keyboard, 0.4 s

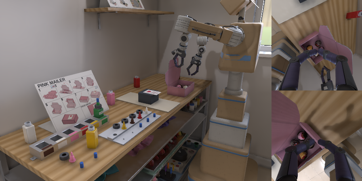R 482 444 1812, -27 95 18, 96 25 16, 7, tips 0 -14 143, 0 10 142. L 314 325 1593, -14 93 34, -50 -36 79, 0, tips 0 11 142, 0 -6 140. Base. Camera 578, 0 31 95, 100 1 0

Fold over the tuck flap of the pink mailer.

R> d4 f9 s25 k8 e13 z18 index 0 0 1 L> d6 r29 w45 i5 q7 l4 z26
